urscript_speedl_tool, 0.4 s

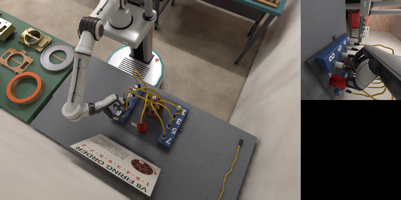R -145 1012 319, 75 57 -33, 41 0 91, 1, tips 24 50 154, 27 80 156, 9 64 89, -14 61 79, -31 60 72. Base. Camera 1129, -1 93 37, 100 1 0

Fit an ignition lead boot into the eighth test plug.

speedl(in_tool([0.010, -0.011, -0.023, -0.07, -0.52, 0.15]), a=5)
rq_move(254)
set_thumb([0.000, 0.000, 0.000])
set_index([0.000, 0.000, 0.000])
set_middle([0.000, 0.000, 0.000])
set_ring([0.000, 0.000, 0.000])
set_little([0.000, 0.000, 0.000])
set_base([0.000, 0.000, 0.000])
